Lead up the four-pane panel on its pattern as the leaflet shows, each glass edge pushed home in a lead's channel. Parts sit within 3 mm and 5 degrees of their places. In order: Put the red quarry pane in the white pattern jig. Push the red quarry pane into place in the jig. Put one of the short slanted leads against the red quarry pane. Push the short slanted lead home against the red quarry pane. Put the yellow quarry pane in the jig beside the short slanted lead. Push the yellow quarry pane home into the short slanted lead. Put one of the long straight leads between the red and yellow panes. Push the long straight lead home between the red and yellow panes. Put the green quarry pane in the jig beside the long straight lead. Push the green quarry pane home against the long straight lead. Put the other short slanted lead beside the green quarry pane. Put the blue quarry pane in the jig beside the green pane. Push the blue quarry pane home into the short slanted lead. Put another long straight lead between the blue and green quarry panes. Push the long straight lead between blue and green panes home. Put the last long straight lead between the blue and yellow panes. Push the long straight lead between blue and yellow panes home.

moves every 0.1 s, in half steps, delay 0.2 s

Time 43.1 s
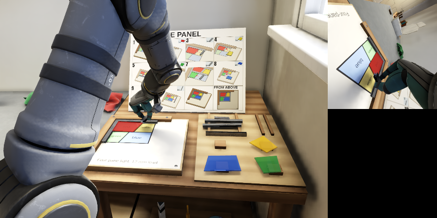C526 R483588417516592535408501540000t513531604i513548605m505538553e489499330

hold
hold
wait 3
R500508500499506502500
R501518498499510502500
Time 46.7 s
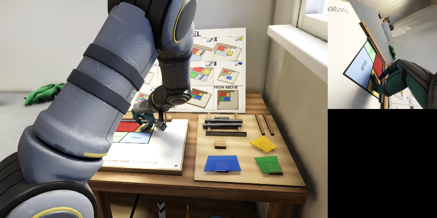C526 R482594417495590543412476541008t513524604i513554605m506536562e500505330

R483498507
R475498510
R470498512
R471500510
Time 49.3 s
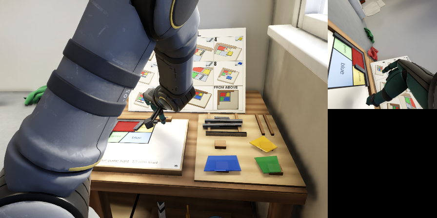C526 R492581413505587549452459578048t513498605i513580606m506536562e500498315

R592486463513608538500
R592488463516608539500
R591490465520608541500
R589492464520608541500
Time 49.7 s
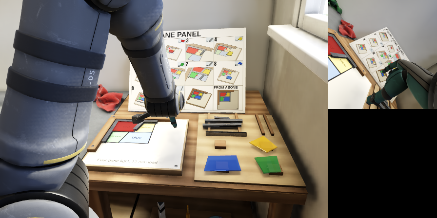C526 R507580406517588545512453587047t513499605i513580606m506536562e487491313

R588494466523608540500
R587496465523608538500
R587500465526608537500e520512523
R587502465526608537500e532516525
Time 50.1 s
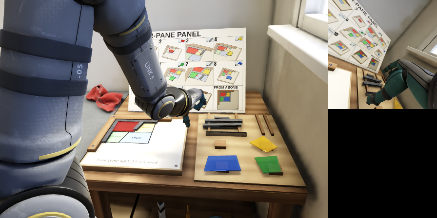C526 R522578401523587543568454557047t513499605i513580606m506536562e482490314

R587504465529608537500
R587506465530608535500
R586508466531608533500
R584512466531604531500
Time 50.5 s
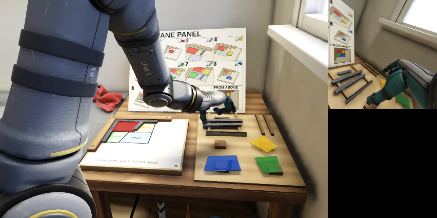C526 R536578395529587540595468500047t513499605i513580606m506536562e485492318

R581514466531600531500
R576516468531590528500
R568518471530580526500
R556524476524562519500
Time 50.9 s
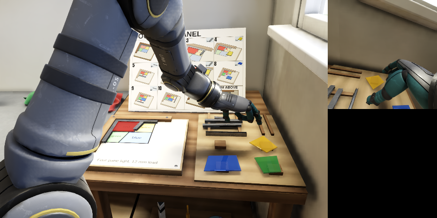C526 R550580389536586536581490443047t513499605i513580606m506536562e494497323

R543528481518544513500
R526522488510526507500
R514514494504512504500
hold
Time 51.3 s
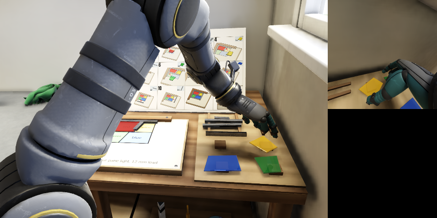C526 R559584385539586535557507418047t513499605i513580606m506536562e501503326

hold
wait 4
Rt500498500i501502500m499500507
Rt500495499i504506499m499509525
Rt500493499i505508499m499532540
